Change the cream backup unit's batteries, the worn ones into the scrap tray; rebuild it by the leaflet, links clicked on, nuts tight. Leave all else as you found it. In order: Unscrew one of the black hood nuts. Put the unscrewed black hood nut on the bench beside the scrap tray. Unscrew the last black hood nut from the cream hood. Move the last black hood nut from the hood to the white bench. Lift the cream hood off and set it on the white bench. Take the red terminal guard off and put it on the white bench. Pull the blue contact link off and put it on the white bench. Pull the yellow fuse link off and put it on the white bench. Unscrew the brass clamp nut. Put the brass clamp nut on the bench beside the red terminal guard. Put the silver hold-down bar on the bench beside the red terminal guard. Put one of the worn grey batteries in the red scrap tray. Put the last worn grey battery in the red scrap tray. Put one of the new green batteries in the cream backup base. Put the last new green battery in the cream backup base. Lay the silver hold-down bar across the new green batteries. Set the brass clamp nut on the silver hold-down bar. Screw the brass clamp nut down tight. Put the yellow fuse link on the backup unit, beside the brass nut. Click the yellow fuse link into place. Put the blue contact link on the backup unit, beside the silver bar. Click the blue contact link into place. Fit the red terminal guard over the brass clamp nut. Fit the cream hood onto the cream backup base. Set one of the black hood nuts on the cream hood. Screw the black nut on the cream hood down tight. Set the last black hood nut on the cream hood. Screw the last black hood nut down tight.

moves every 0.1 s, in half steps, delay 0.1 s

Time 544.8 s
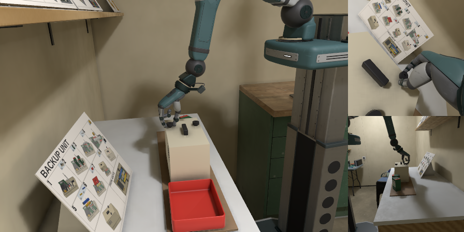C521 R490604500499600502404500472009t513530624i516564625m507544569e544468518

Rt498516496i504485495
hold
Rt498517496i503484495
Rt499518497i502484496
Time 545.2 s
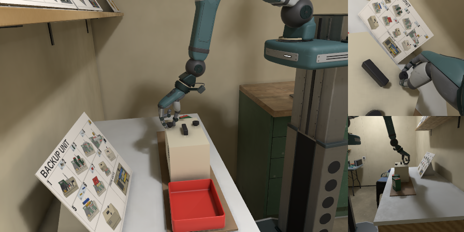C521 R490604500499600502404500472008t509531624i520563625m507544569e544468518

Rt500518497i501484496
Rt503518497i500484495
Rt496503499i503497499
Rt495500499i504499499
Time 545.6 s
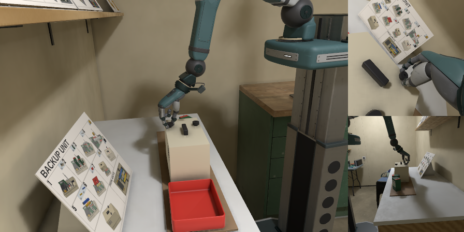C521 R490604500499600502404500472003t503535625i527560626m507544569e544468518

Rt496499500i504501500
Rt500496500i500503500
Rt506493500i494507500
Rt512493500i488507500
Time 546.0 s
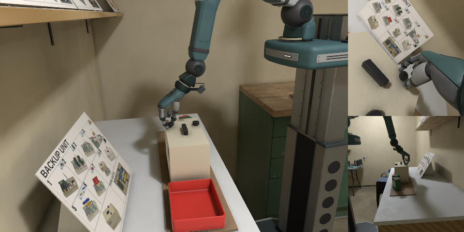C521 R490604500500600502404500472006t500533624i529562625m507544569e544468518

Rt513494500i487505500
Rt510500500i492499500
Rt505508498i497491498
Rt503515497i501485497
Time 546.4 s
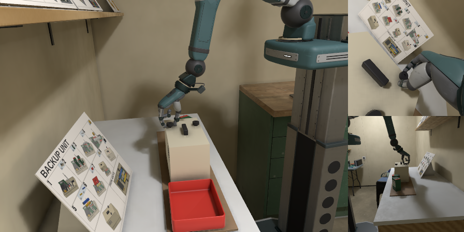C521 R490604500500600502404500472013t514528624i516567625m507544569e544468518

Rt499515496i502485496
Rt498514497
Rt498515497i502486496
Ri503485496
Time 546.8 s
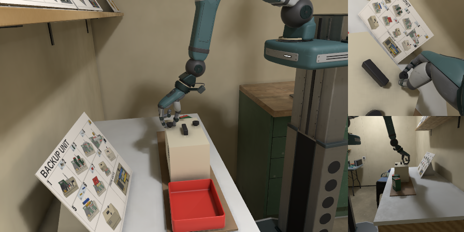C521 R490604500499600502404500472009t513530624i516564625m507544569e544468517

Rt498516496i504485495
Rt498517496i504484495
Rt499518496i503484495
Rt500518497i501484496
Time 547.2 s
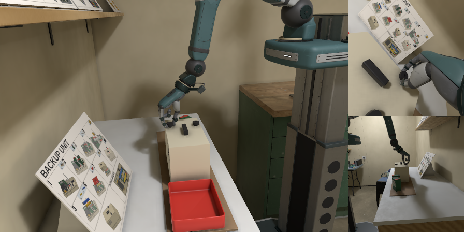C521 R490604500500600502404500472007t508532625i522563626m507544569e544468518

Rt502518497i500484495
Rt497504500i503496500
Rt496501500i503499500
Rt495499500i503501500
